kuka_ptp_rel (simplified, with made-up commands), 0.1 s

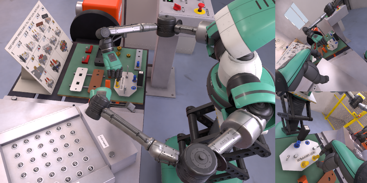R joints 84 35 -69 66 111 -96 -90, 542 -153 80, -1 1 -100, -53 85 1, 11, tips 15 28 124, 15 64 126, 7 44 65, -10 41 58, -22 41 53. L joints 100 47 -84 81 130 -68 -60, 560 117 179, 1 -21 -98, -4 98 -21, 67, tips 15 -6 125, 24 -88 126, 6 -88 125, -10 -40 66, -21 -39 59. Torso joints 200. Base. Camera 480 752 951, -4 -68 -73, -100 -2 7

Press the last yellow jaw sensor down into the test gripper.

R: PTP_REL {A1 -0.25, A2 0.02, A3 -0.39, A4 -0.18, A5 0.01, A6 0.42, A7 -0.46}
R: GRIP(10.1)
R: SET_ring({ring_x 0.1, ring_y -1.0, ring_z 4.0})
R: SET_little({little_x -1.2, little_y 0.4, little_z 0.1})
L: GRIP(67.6)
